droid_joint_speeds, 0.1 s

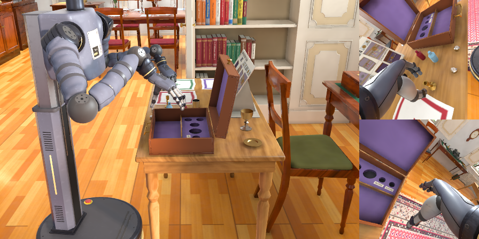R joints 40 49 -47 136 34 -96 62, 449 -159 235, 1 -1 -100, 100 0 1, 96, tips 15 -12 123, 21 106 124, 4 106 125, -13 107 122, -28 104 102. L joints -26 41 31 115 74 -76 -47, 349 431 101, 0 0 -100, -75 67 0, 42, tips 15 -19 124, 23 -75 125, 6 -76 125, -10 -40 67, -21 -39 60. Torso joints 735. Base. Camera 673 -1489 742, -12 91 -39, 99 13 -2

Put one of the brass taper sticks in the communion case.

[0.00, 0.00, 0.00, 0.00, 0.00, 0.00, 0.00, 0.00, 0.000, 0.000, 0.000, 0.000, 0.000, 0.000, 0.000, 0.000, 0.000, 0.000, 0.000, 0.000, 0.000, 0.000, 0.000, 0.01, -0.07, -0.11, -0.12, -0.07, 0.11, -0.13, 0.64, 0.000, 0.000, 0.000, 0.000, 0.000, 0.000, 0.000, 0.009, 0.000, 0.000, 0.000, 0.000, 0.000, 0.000, 0.000, 0.000, 0.000, 0.000, 0.00]
